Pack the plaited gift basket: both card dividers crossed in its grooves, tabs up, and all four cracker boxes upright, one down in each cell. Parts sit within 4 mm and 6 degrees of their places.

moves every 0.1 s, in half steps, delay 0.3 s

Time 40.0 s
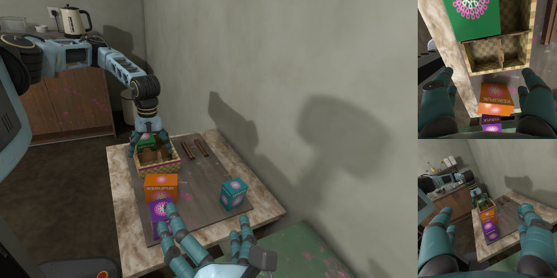C535 R504574301478516596592535515112t519434631i519566631m481566631r481434631e444585235 L461616396502600497597499525112t519566631i519434631m481434631r481566631e401553452

L537496407526514506500
L524498436519510502500
L514498460511508501500
L508500479
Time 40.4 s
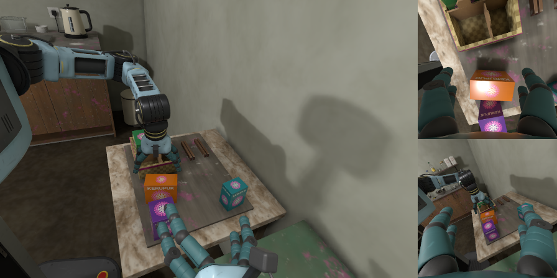C535 R505574301478516596592536515112t519434631i519566631m481566631r481434631e443585235 L470615377497598518599500515112t519566631i519434631m481434631r481566631e430558436

L502500490
hold
hold
hold
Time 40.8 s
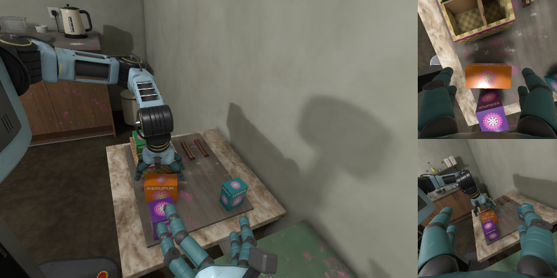C535 R504574301478516596592535515112t519434631i519566631m481566631r481434631e443585234 L473615371497597524599500511112t519566631i519434631m481434631r481566631e439559426

hold
hold
hold
L498500504
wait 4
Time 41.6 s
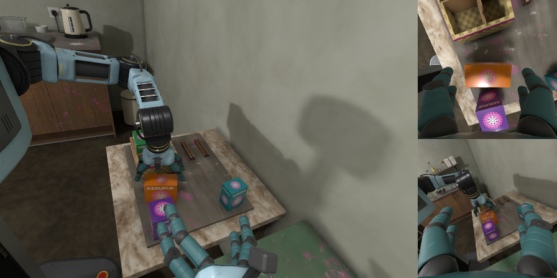C535 R504574301478516596592535515112t519434631i519566631m481566631r481434631e443585235 L473615370497597524599500510112t519566631i519434631m481434631r481566631e440559425

L497510501
L499524502
L499540502
L499550502
L499544502
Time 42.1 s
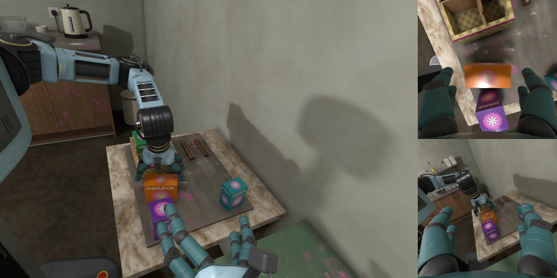C535 R504574301478516596592535515112t519434631i519566631m481566631r481434631e443585235 L473615370497597524599500510112t519566631i519434631m481434631r481566631e440559425

L497532501
L497518501
hold
hold
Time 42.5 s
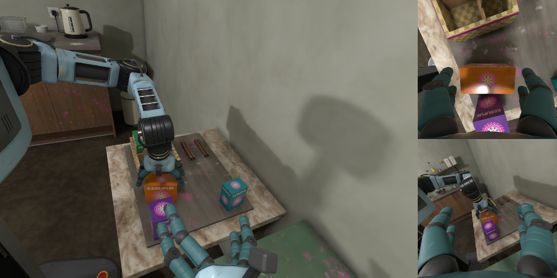C535 R504574301478516596592535515112t519434631i519566631m481566631r481434631e443585235 L474622371497597524599500510112t519566631i519434631m481434631r481566631e439562425

Lt500494501i500506500m500506500r500494500
Lt500487501i500512500m500512500r500488500
Lt500488500
Lt500498500i500500501m500501500r500499500
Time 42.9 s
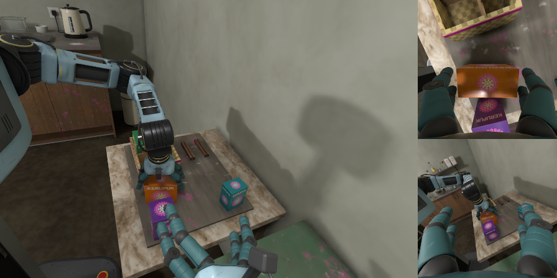C535 R504574301478516596592535515112t519434631i519566631m481566631r481434631e443585235 L473625371497597524599500510112t519566631i519434631m481434631r481566631e439563425

Lt500498502i500507503m500508503r500493503
Lt500491503i500518504m500519504r500483504
Lt500486503i500524503m500525504r500476504
Lm500523503
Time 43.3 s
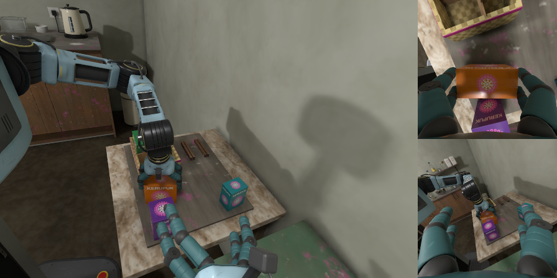C535 R504574301478516596592535515112t519434631i519566631m481566631r481434631e443585235 L473625371497597524599500510098t519556631i519442631m481441631r481558631e439563425

Li500520502r500477503
hold
Li500520502
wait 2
L499484502
L498466504
L498434510500506500500
L492410521500512500500e495446524
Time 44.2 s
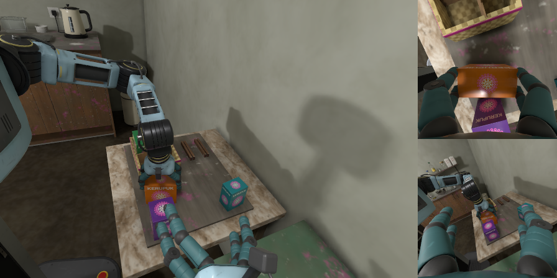C535 R504574301478516596592535515112t519434631i519566631m481566631r481434631e443585235 L473624371498597524599500510094t519555633i519445633m481444633r481556633e439563425

L489402541500524500500e482430542
L484406561500536500500e468428553
L481428577502544501500
L479448585502548501500
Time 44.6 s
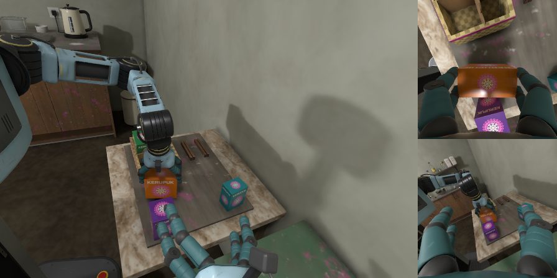C535 R505574301478516596592536515112t519434631i519566631m481566631r481434631e443585235 L473617372498597524600500508094t519555633i519445633m481444633r481556633e439559426

L479464590502550501500
L479474590500550500500
L478478589502550501500
L478480589502550501500
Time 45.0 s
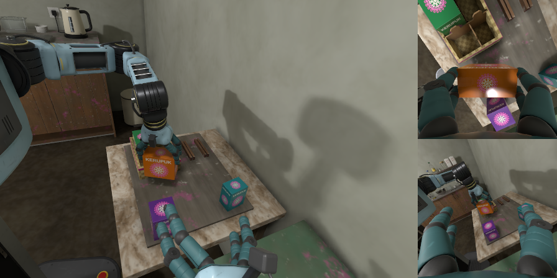C535 R504574301478516596592535515112t519434631i519566631m481566631r481434631e444586234 L471604382504597524599499487094t519555633i519445633m481444633r481556633e432550436

L479480587502550501500
L480480588500550500500
L480480588500550500500
L479480590500550500500
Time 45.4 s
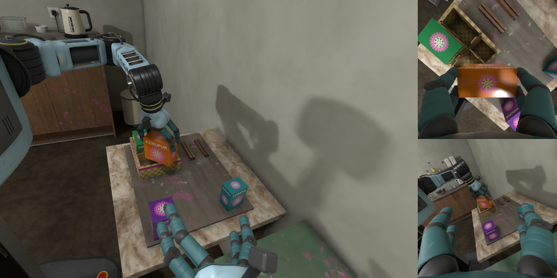C535 R504574301478516596592535515112t519434631i519566631m481566631r481434631e444586234 L469601396510597522592500461094t519555633i519445633m481444633r481556633e418547446

L479480590502550501500
L479482590503550499500
L480484588503550499500
L481490586503550499500
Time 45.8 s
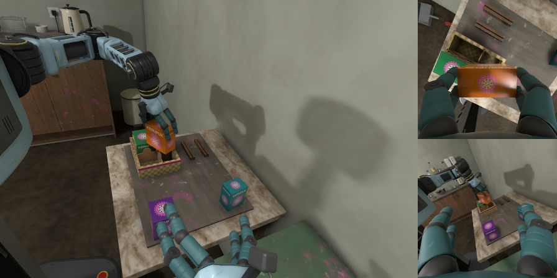C535 R504574301478516596592535515112t519434631i519566631m481566631r481434631e444586234 L466598410515597518578499437094t519555633i519445633m481444633r481556633e402546453

L483500578503544499500
L484510566502538501500
L488516545500526500500
L492518527500516500500
